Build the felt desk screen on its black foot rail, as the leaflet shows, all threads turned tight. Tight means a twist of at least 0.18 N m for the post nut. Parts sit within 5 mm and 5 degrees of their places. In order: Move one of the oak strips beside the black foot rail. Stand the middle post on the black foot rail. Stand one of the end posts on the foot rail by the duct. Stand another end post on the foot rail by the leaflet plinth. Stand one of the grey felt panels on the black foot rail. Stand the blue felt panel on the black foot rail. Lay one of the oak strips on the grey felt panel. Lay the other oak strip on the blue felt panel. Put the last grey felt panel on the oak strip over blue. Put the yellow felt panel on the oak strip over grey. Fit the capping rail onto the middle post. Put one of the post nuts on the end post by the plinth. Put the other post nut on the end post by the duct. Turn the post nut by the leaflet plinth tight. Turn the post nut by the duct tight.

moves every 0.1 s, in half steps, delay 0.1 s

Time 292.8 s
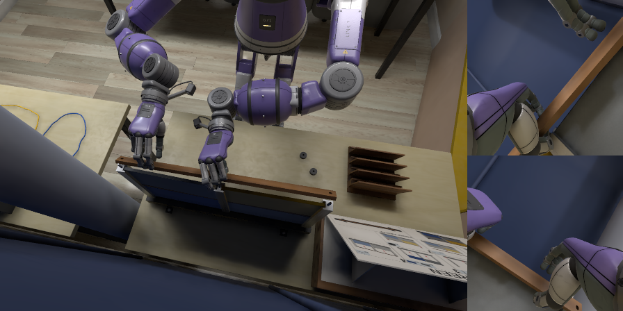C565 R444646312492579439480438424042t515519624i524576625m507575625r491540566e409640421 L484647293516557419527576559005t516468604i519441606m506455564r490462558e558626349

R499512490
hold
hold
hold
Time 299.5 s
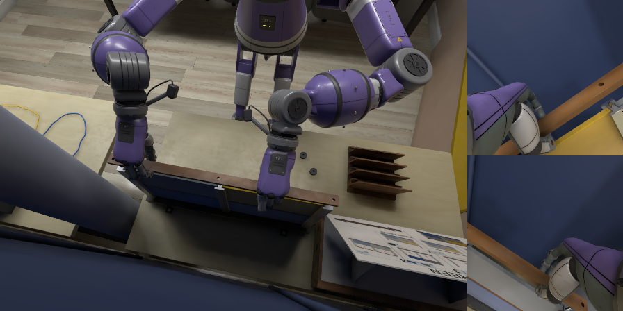C565 R444639306499600496479496402019t515531624i524565625m506565625r490538559e417623392 L512646285494596473519527594006t518469606i519441606m506455564r490462558e590617349

R502508500 L502508500
R500508498504500500500 L500508500504500500500
R500508498 L500506500
R500506500502500498500 L500506502502500498500
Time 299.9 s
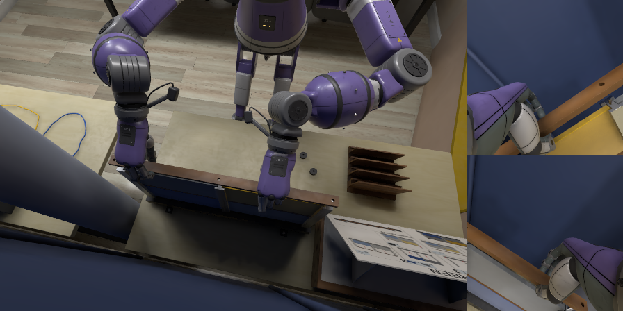C565 R444640306499600498479498402019t515531624i524565625m506565625r490538559e418623392 L512648286494597475519525595006t518469606i519441606m506455564r490462558e590618349

hold
R500500500 L500502500502500500500
L500500500
hold
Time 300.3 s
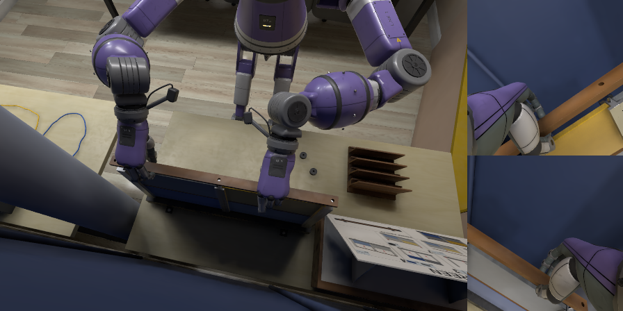C565 R444641306500600499479499402019t515531624i524565625m506565625r490538559e418624392 L512649286495597476519524595006t518469606i519441606m506455564r490462558e589618349

R500500500
R500502500 L500502500
R500504500 L500504498
R500506500 L500506498
R500506500 L500508500
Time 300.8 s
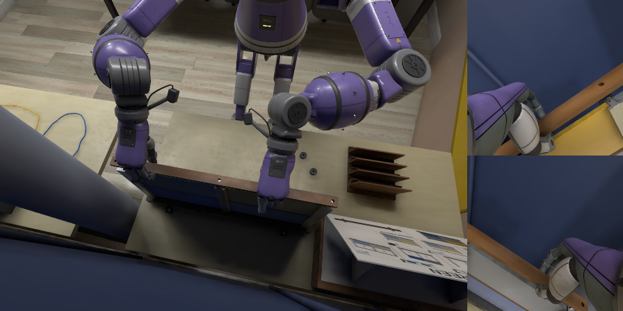C565 R444642306500600499479499402019t515531624i524565625m506565625r490538559e418624392 L512649285495597476519524595006t518469606i519441606m506455564r490462558e589618349

R500506500500500502500 L500508502
R500506500 L500506500
R500504500
L500502500
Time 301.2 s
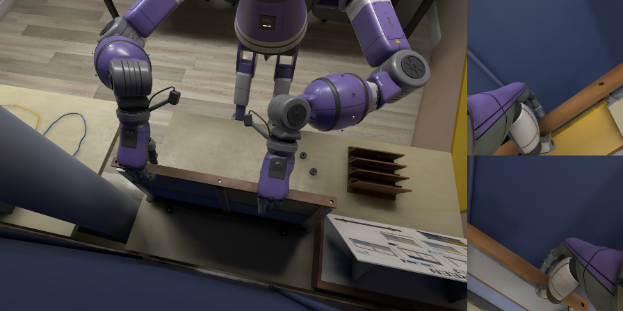C565 R444643305499600499479499402019t515531624i524565625m506565625r490538559e418624392 L512651286495597476519524595006t518469606i519441606m506455564r490462558e589619349

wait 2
R498500500 L498500500
R498502500
R498504500502500498500
R498506500 L500502500500500498500
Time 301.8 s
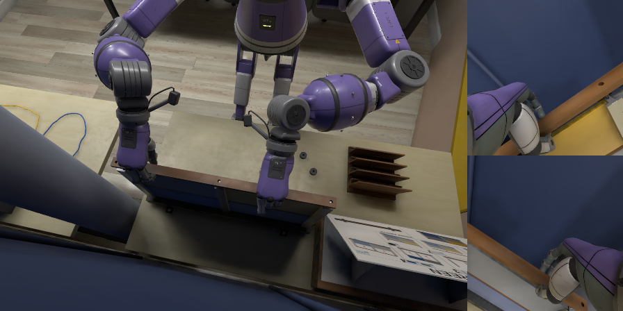C565 R444643305499600499479499402019t515531624i524565625m506565625r490538559e418625392 L512651286495597476519524595006t518469606i519441606m506455564r490462558e589619349

R500508500500500498500
R500508500 L498502500500500498500
R500504500500500498500
hold
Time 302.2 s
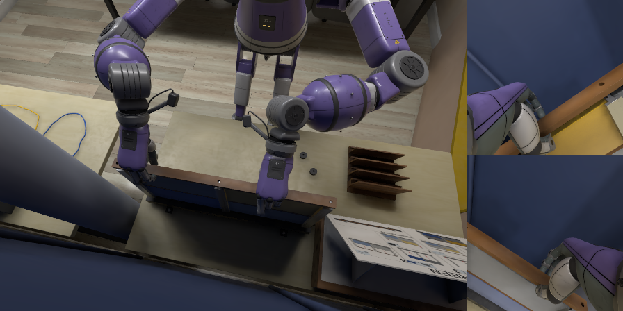C565 R444645306501600499479499402019t515531624i524565625m506565625r490538559e418625393 L512651286496597476519524595006t518469606i519441606m506455564r490462558e589619349

hold
L503500506t500502501i499494502m500502508r500499506
L503500510t499508501i498488501
R500500502 L503500512t498515500i498484501m500501508
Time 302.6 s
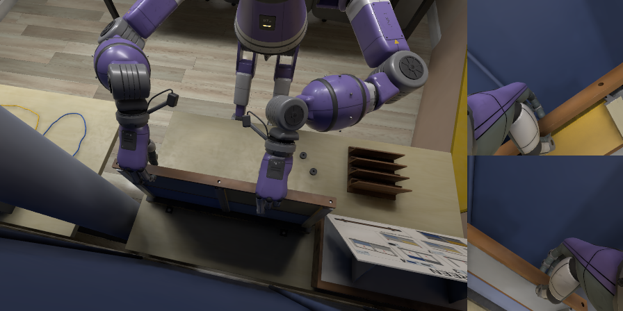C565 R444645306501600499479500402019t515531624i524565625m506565625r490538559e418625393 L512652286496597476520524595006t518470606i518440606m506456566r490462559e589619349

L503500510t497514500m500499505r500498503
L501500510t497512500
L501498508t499507498
L501500506t501500499
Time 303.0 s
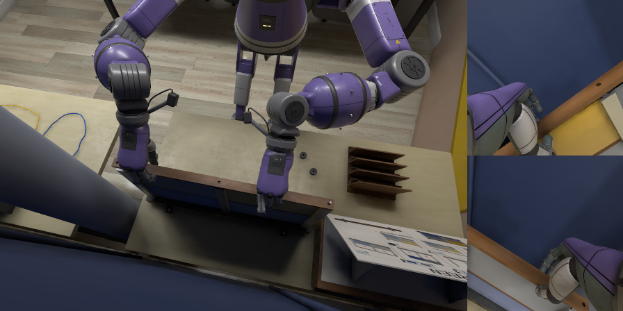C565 R444645306501600499479500402019t515531624i524565625m506565625r490538559e418626393 L512651288496597476519524595029t515485607i516425607m506456574r490460565e590620349

L503500506t502496499
L501500508t501496499
L501500508
R500504500 L500494504
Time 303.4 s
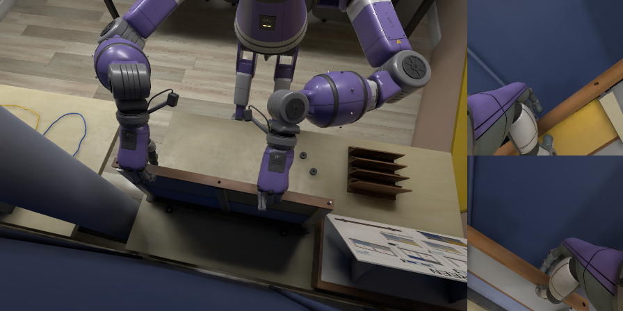C565 R444645306501600499479500402019t515531624i524565625m506565625r490538559e418626393 L513651290496597476519524595028t516483607i516424607m506456575r490460566e591620350

R500508500 L500484502
R500512500 L500470500
R500512500 L500462500e499476494
R500512500 L500456500e499472494
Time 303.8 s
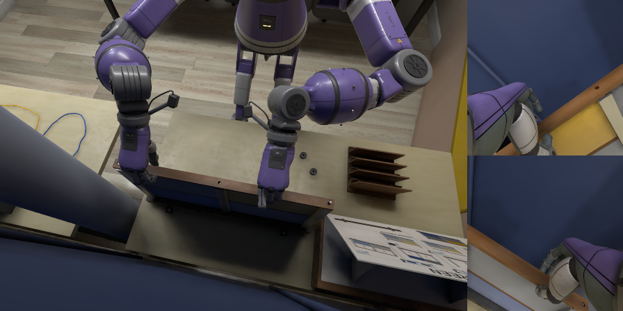C565 R444647306501600499479500402019t515531624i524565625m506565625r490538559e418626393 L513648290496597476519524595027t516482606i516424607m506456575r490460566e591619349

R500512500 L500458500
R500508500 L500472500
hold
L500500500
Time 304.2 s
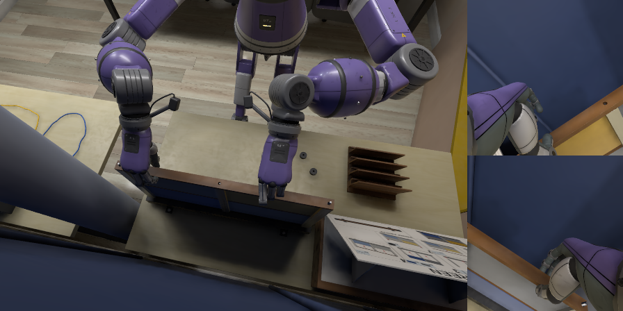C565 R444649306501600499479500402019t515531624i524565625m506565625r490538559e418627394 L513640290496597476520524595027t516482606i516424607m506456575r490460566e591614348

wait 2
Lt501501504i500497506m500500504
Lt502509512i501487514m499495522
Lt500519517i502477517m499472544
Lt496526512i504475510m500449544
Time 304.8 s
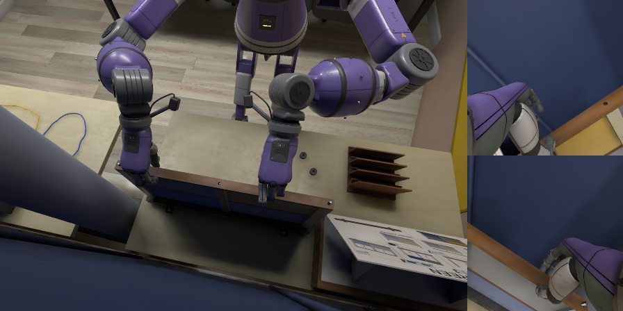C565 R444649306501600499479500402019t515531624i524565625m506565625r490538559e418627394 L513640290496597476519524595036t517487614i516416618m505455588r490460566e590614348

Lt498521505i505487503m501448528
Lt501511500i506494499m501463508
Lt501504500m501481501
Lt500502500
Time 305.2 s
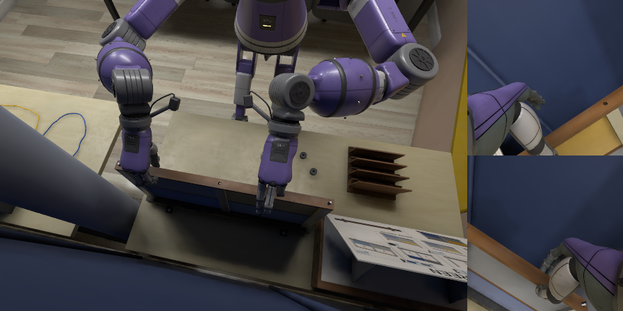C565 R444649306501600499479500402019t515531624i524565625m506565625r490538559e418627394 L513640290496597476519524595096t516510623i523396625m506400625r490460566e590614348

hold
hold
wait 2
R500500500t502517495i499492498m500491497 L514500517t500495501i500504501m500501499
Rt501507498i500497499m500496499 L532502537502498500500t500489501i500511501m500507499
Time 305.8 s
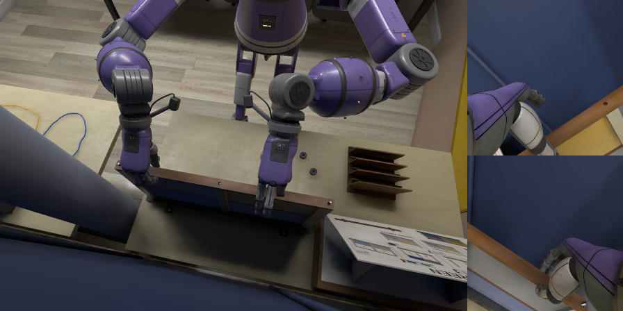C565 R444649306501600499479500402019t515531624i524565625m506565625r490538559e418627394 L513640291496597476519524595096t515512623i524395624m506394626r490460566e590614348

Rt500499500i500501500m500501500 L549506555t500485501i500516501m500512500
R500498500 L558510564504498500500t500487500i500513500m500513500
Rt500499500i500502500m500502500 L564522565504496500500t500488500i500512500m500513500e568504533
R500496500t500498500i500502500m500502500 L564534563506496499500t500487500i500512500m500512500
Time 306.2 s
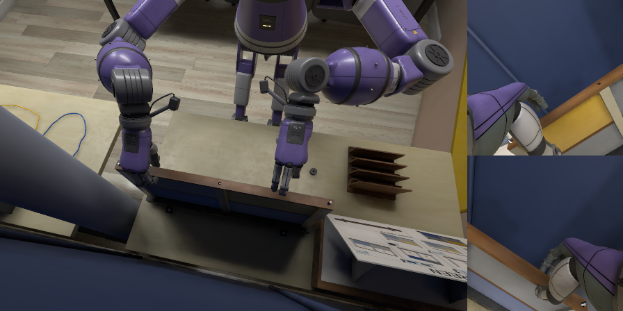C565 R444649306501600500479500402022t515529624i524567625m506567625r490538559e418627394 L523642302496597477518523596072t515496624i524411625m506407625r490460566e601616352

R500476500t500495500i500505500m500505500 L563550557508496499500t500486500i500513500m500512500
R500456502t500491500i500507500m500507500r500501503 L560558548510496499500t500494500i500505500m500512500
R495454513500502500500m500505500r500501504 L557570542510496499500t500497500i500505500m500506500
R489464527500504500500m500503500r501501504 L554576536510498499500t500498500m500505500
